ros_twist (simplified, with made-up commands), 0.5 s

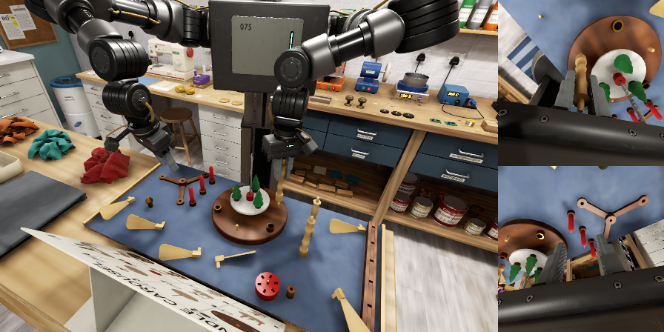R 457 -234 180, -24 17 -96, -58 -82 0, 44. L 433 80 160, 0 1 -100, 42 -91 -1, 18. Camera 990 40 587, -80 -8 -59, -12 99 3

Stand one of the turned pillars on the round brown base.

right_twist: {linear: {x: 0.000, y: 0.000, z: 0.000}, angular: {x: 0.00, y: 0.00, z: 0.00}}
right_gripper: {position: 0.044}
left_twist: {linear: {x: 0.000, y: -0.001, z: -0.004}, angular: {x: 0.00, y: 0.00, z: 0.00}}
left_gripper: {position: 0.009}
